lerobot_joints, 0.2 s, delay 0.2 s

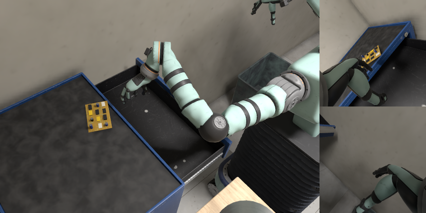R joints 146 50 -79 118 -110 108 -116, 367 2 1127, -7 0 -100, 100 0 -7, 81, tips 13 -10 103, 18 89 104, 3 90 105. L joints 9 91 25 95 106 -135 131, 421 619 1000, 2 -3 -100, -10 -99 3, 45, tips 12 0 102, 13 -79 102, 5 -36 62. Torso joints 164. Camera -149 1050 1824, 45 -45 -77, -64 -76 7
{"right_j1.pos": 146.5, "right_j2.pos": 50.5, "right_j3.pos": -78.9, "right_j4.pos": 117.6, "right_j5.pos": -109.6, "right_j6.pos": 107.8, "right_j7.pos": -115.6, "right_grip.pos": 100, "right_thumb_x.pos": 12.6, "right_thumb_y.pos": -10.3, "right_thumb_z.pos": 103.3, "right_index_x.pos": 17.8, "right_index_y.pos": 89.0, "right_index_z.pos": 104.3, "right_middle_x.pos": 3.4, "right_middle_y.pos": 89.6, "right_middle_z.pos": 105.3, "left_j1.pos": 8.6, "left_j2.pos": 91.4, "left_j3.pos": 24.6, "left_j4.pos": 95.2, "left_j5.pos": 106.0, "left_j6.pos": -134.8, "left_j7.pos": 131.4, "left_grip.pos": 56, "left_thumb_x.pos": 12.4, "left_thumb_y.pos": 0.3, "left_thumb_z.pos": 101.7, "left_index_x.pos": 12.9, "left_index_y.pos": -79.3, "left_index_z.pos": 102.5, "left_middle_x.pos": 5.1, "left_middle_y.pos": -36.4, "left_middle_z.pos": 62.3, "t1.pos": 163.8}

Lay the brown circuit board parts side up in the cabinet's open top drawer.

{"right_j1.pos": 146.4, "right_j2.pos": 50.6, "right_j3.pos": -78.9, "right_j4.pos": 117.7, "right_j5.pos": -109.6, "right_j6.pos": 107.7, "right_j7.pos": -115.5, "right_grip.pos": 100, "right_thumb_x.pos": 12.6, "right_thumb_y.pos": -10.3, "right_thumb_z.pos": 103.3, "right_index_x.pos": 17.8, "right_index_y.pos": 89.0, "right_index_z.pos": 104.3, "right_middle_x.pos": 3.4, "right_middle_y.pos": 89.6, "right_middle_z.pos": 105.3, "left_j1.pos": 25.7, "left_j2.pos": 83.6, "left_j3.pos": 24.1, "left_j4.pos": 71.8, "left_j5.pos": 85.6, "left_j6.pos": -118.9, "left_j7.pos": 87.0, "left_grip.pos": 57, "left_thumb_x.pos": 12.5, "left_thumb_y.pos": -0.2, "left_thumb_z.pos": 101.6, "left_index_x.pos": 12.1, "left_index_y.pos": -79.0, "left_index_z.pos": 102.5, "left_middle_x.pos": 5.2, "left_middle_y.pos": -36.4, "left_middle_z.pos": 62.4, "t1.pos": 164.5}
